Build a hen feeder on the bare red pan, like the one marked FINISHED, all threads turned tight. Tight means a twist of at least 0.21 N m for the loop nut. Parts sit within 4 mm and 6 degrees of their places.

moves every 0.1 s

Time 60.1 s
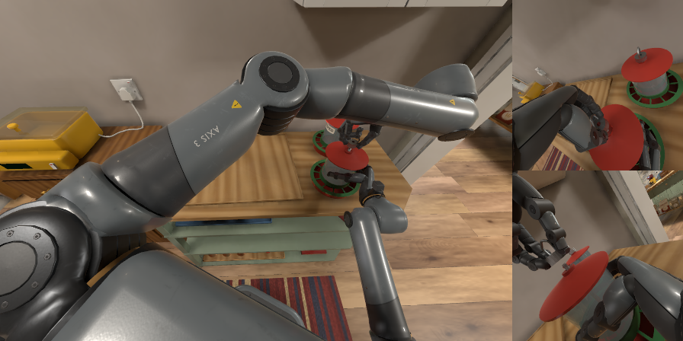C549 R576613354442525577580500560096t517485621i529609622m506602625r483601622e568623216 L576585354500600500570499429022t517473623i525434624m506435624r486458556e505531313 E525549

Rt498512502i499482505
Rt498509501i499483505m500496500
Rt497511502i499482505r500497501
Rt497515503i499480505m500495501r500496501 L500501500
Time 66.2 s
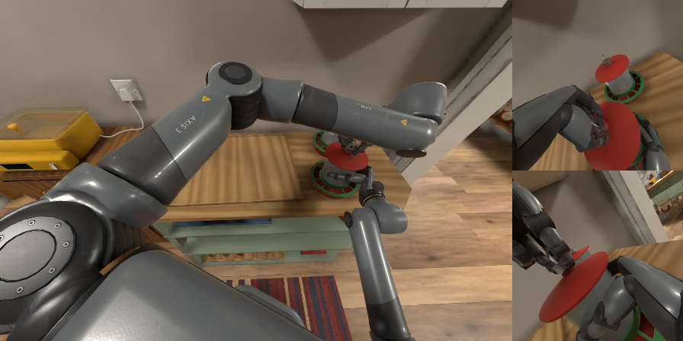C549 R576613354442525577580500560096t517486621i529607623m506601624r483600622e568623216 L576590354501600501535500406026t517475624i525432624m506432624r487460567e490538326 E525549

L500502500499465502500t500497499i500501500m500499500e535499476
L500502500499491501500t501487497i500504499m500504499r500500498e510487490
L500501500500517500500t502478493i499509497m500508496r500500497
L499501501500537500500t503478493i499511497m500511496r500500497
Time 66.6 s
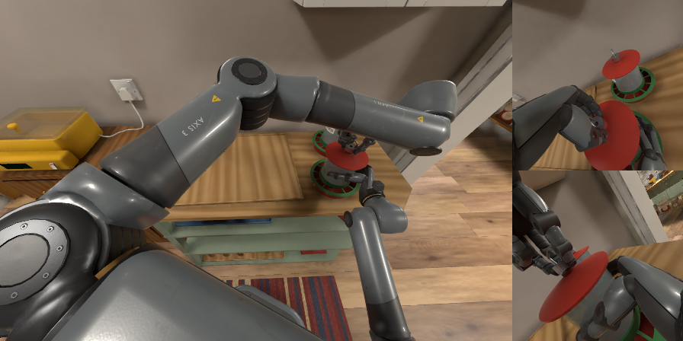C549 R576613354442525578580500560096t517486621i529607623m506601624r483600622e567623216 L576590353500600500536500407022t517472623i525433624m506433624r487460564e495535322 E525549

L499501501500548499500t502478493i499512497m500511496r500500497
L499501500499553499500t502479493i499511497m500510497r500500497
L499501500499553499500t502480494i499510497m500509497r500500497
L499501500500553499500t501482494m500508497r500500497e456500514
